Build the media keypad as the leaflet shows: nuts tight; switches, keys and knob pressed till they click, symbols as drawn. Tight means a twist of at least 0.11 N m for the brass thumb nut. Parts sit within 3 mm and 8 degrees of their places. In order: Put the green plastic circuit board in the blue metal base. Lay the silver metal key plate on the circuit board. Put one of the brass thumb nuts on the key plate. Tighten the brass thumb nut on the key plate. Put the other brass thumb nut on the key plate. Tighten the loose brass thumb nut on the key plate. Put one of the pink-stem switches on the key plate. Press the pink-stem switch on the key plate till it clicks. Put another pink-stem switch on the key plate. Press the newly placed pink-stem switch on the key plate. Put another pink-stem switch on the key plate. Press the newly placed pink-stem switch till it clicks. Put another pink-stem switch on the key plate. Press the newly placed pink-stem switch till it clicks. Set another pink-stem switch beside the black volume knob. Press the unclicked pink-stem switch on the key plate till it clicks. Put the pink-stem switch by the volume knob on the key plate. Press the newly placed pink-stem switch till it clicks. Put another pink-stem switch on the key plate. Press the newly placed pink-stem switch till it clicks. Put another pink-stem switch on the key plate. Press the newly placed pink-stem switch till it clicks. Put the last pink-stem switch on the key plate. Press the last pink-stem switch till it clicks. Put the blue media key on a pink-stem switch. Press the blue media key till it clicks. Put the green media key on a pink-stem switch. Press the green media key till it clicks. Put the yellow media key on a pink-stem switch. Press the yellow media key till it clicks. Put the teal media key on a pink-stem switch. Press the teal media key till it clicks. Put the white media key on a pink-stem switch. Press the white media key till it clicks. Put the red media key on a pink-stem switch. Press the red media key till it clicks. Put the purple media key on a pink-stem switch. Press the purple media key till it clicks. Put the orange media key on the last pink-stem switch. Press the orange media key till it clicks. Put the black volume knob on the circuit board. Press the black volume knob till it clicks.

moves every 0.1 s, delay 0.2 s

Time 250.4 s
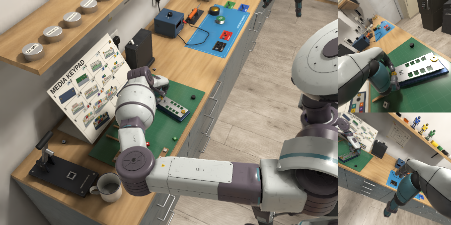C551 R625674537500600500414500551119t521486652i530630654m506630655e748655483 L495765490500600501450501413003t524460634i527426636m509446592e481700357

L500500500500510500500t501490496i502509496
L501500500500517500500t501490496m500500496
L501500501500523500500i502509496m500500496
L501500501500525500500m500500496
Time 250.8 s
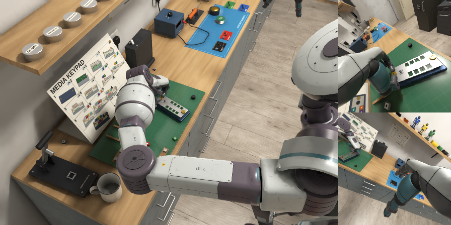C551 R625674537500600500414500552119t521486652i530630654m506630655e748655483 L495765490500600500443500418002t525459632i527427635m509446589e482701359

L501500501500526500500m500500496e508502527
L501501500499526500500i501510495m500500496
L502501500499526500500
L501501500499525500500t499491496m500500497
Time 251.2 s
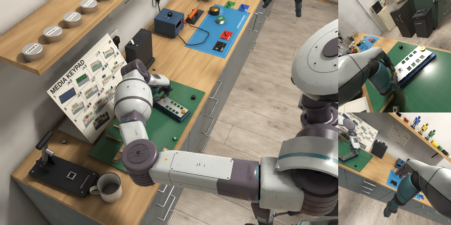C551 R625674537500600500414500552119t521486652i530630654m506630655e748655483 L495764490500600501418501443002t526459633i527427635m509446584e485704368

L501501500499524500500e510495530
L501501500499520501500m500499498
L501501500499515501500
L501501500499508500500
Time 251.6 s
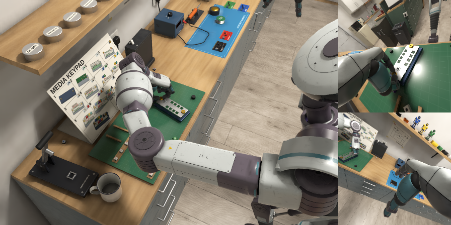C551 R625674537500600500414500552119t521486652i530630654m506630655e748655483 L496764490501600501403501477001t526458632i527427635m509446580e489704380

L500501500t498491497i502510495m500499499
hold
hold
Lt499493497i502508496
